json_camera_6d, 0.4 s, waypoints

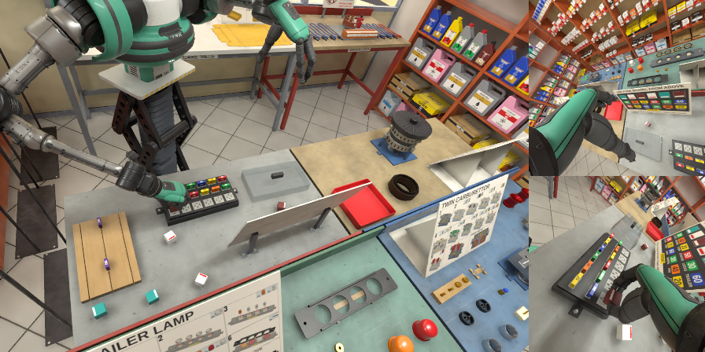R -296 94 916, -19 65 73, 87 -23 43, 23, tips 15 27 124, 24 65 125, 7 65 125, -10 43 56, -22 42 51. L 41 -256 664, -19 65 74, -86 -48 20, 96, tips 15 12 123, 21 -106 124, 4 -106 125, -13 -107 122, -28 -104 102. Base. Camera 871, 19 -65 -74
{"right": {"position": [-0.296, 0.094, 0.916], "rotation": [-0.451, -0.720, 0.527, 0.872, -0.230, 0.432], "gripper": 0.023, "thumb": [0.015, 0.027, 0.124], "index": [0.024, 0.065, 0.125], "middle": [0.007, 0.065, 0.125], "ring": [-0.010, 0.043, 0.056], "little": [-0.022, 0.042, 0.051]}, "left": {"position": [0.041, -0.256, 0.664], "rotation": [-0.480, 0.594, -0.646, -0.856, -0.476, 0.199], "gripper": 0.096, "thumb": [0.015, 0.012, 0.123], "index": [0.021, -0.106, 0.124], "middle": [0.004, -0.106, 0.125], "ring": [-0.013, -0.107, 0.122], "little": [-0.028, -0.104, 0.102]}, "base": [0.000, 0.000, 0.000]}

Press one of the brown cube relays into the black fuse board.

{"right": {"position": [-0.299, 0.101, 0.928], "rotation": [-0.452, -0.719, 0.529, 0.874, -0.238, 0.423], "gripper": 0.008, "thumb": [0.017, 0.044, 0.119], "index": [0.023, 0.057, 0.123], "middle": [0.006, 0.056, 0.122], "ring": [-0.011, 0.043, 0.055], "little": [-0.022, 0.042, 0.051]}, "left": {"position": [0.040, -0.256, 0.664], "rotation": [-0.480, 0.594, -0.646, -0.856, -0.476, 0.199], "gripper": 0.096, "thumb": [0.015, 0.012, 0.123], "index": [0.021, -0.106, 0.124], "middle": [0.004, -0.106, 0.125], "ring": [-0.013, -0.107, 0.122], "little": [-0.028, -0.104, 0.102]}, "base": [0.000, 0.000, 0.000]}
